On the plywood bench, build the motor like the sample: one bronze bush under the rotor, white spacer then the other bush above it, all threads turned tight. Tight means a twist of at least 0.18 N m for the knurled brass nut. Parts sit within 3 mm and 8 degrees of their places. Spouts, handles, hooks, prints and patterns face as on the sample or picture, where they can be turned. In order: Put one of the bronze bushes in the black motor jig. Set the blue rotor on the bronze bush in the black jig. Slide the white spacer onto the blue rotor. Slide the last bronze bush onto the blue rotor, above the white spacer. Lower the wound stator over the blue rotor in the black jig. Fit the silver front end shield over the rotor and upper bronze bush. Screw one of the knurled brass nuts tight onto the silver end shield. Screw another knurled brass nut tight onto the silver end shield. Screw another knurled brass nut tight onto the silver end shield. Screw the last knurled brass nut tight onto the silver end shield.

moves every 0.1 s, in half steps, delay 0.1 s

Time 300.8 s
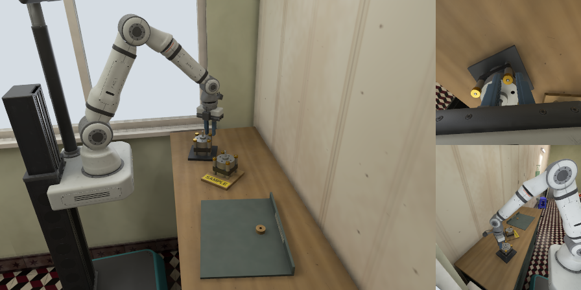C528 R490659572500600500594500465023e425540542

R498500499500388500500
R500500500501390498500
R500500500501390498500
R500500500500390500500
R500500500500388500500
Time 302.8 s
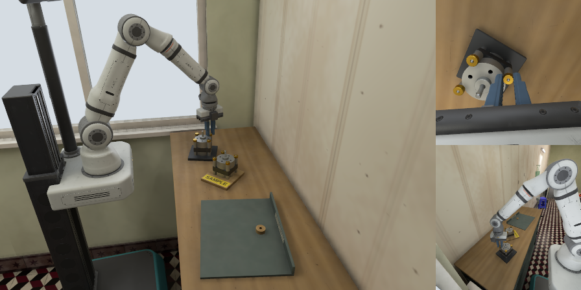C528 R490659572500600500589500546016e425540542

R499500502500560500500
R499500502502560501500
R500500500502558501500
R501500498500544500500
R501500498500530500500
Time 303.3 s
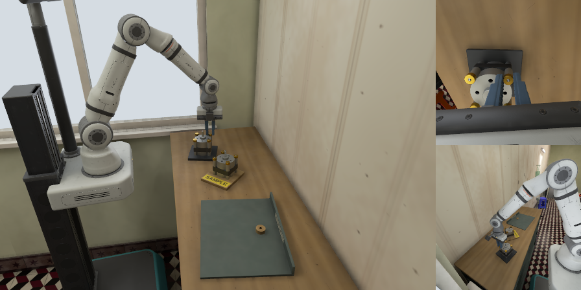C528 R490659572500600500600500498015e425540542

R500500500500524500500
R500500500500522500500
R500500500500522500500
R500500500500500500500
hold
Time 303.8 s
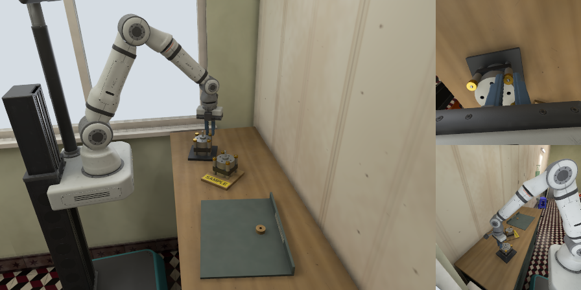C528 R490659572500600500598500480015e425540542

hold
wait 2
R500500500500500500500
R500500500500510500500
R500500500500520500500
R500500500500520500500
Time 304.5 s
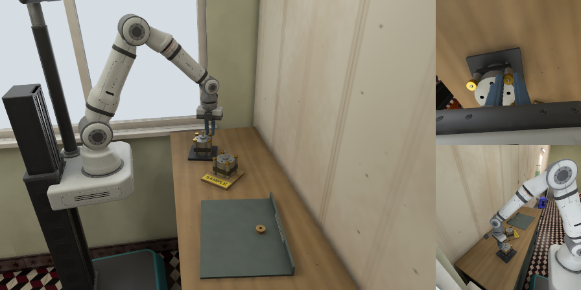C528 R490659572500600500598500480015e425540542

hold
hold
hold
R500500500500502500512
hold
hold
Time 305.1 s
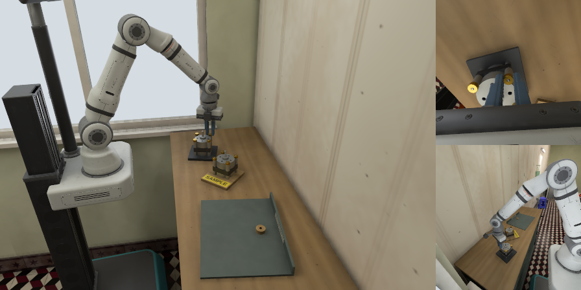C528 R490659572500600500597500474017e425540542

hold
R500490500
R500474500501500498500
R498448499505500489500
R495422498511500476500
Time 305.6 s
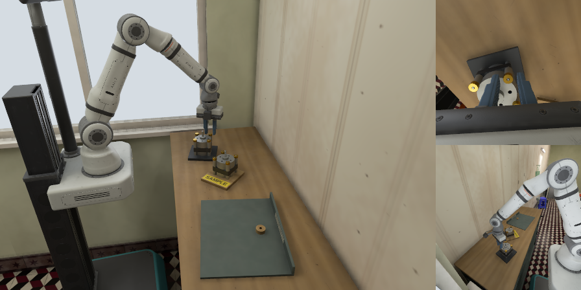C528 R490658572500600500596500473027e424539542

R484406493515500467500
R467406485518500464500
R455418478518500464500
R446432473516500465500
R450450475512500473500
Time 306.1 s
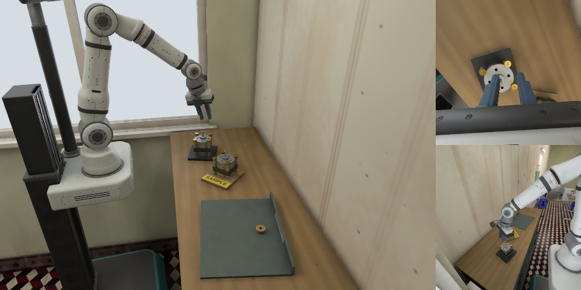C528 R484636569526596513594478472027e398530530

R462468483508500482500
R481484489504500491500
hold
hold
R500500500
